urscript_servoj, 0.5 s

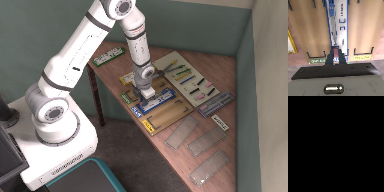R joints 2 41 130 -1 10 1, 446 -15 39, -1 0 -100, -4 -100 0, 15. Torso joints 572. Base. Camera -39 -668 1151, 36 49 -80, 80 -60 0
servoj([0.0384, 0.7086, 2.2664, -0.0105, 0.1724, 0.0117])
rq_move(221)
set_torso([0.572])
set_base([0.000, 0.000, 0.0000])

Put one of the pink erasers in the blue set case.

servoj([0.0403, 0.7135, 2.2668, -0.0105, 0.1667, 0.0100])
rq_move(186)
